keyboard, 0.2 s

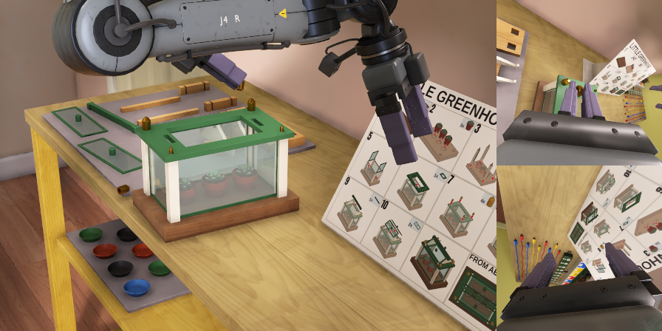R 228 427 1012, 35 92 -15, 39 0 92, 94. L -23 468 1402, 80 59 -9, 31 -55 -78, 14. Base. Camera 688, 0 42 91, 100 0 0

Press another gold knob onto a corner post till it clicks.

L> d20 r11 s23 i8 e9 l6 x14
